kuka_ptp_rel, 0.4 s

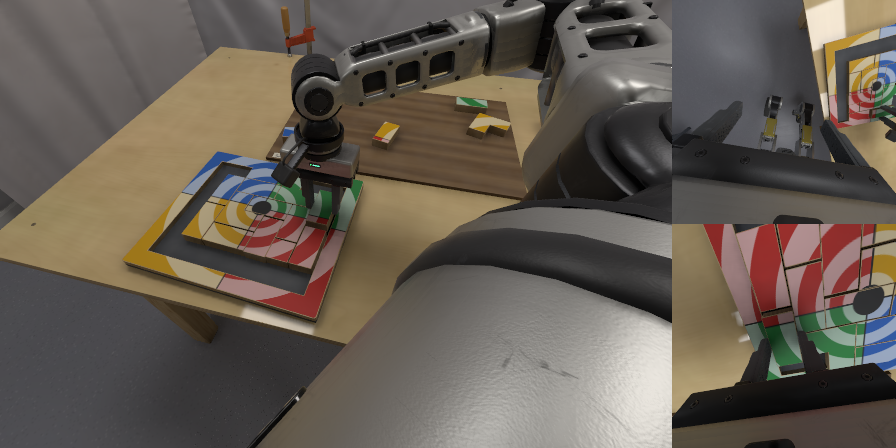R joints 93 71 -107 122 83 -78 114, 356 -291 809, 0 0 -100, 89 46 0, 38. L joints 127 33 -99 101 -57 96 -113, 388 112 1068, 0 0 -100, 0 -100 0, 110. Torso joints 328. Base. Head -46 52. Camera 93 -54 1195, 43 -45 -78, -72 -70 0

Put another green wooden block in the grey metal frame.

R: PTP_REL {A1 -0.63, A2 -0.22, A3 -0.28, A4 0.12, A5 -0.68, A6 0.62, A7 0.48}
R: GRIP(27.8)
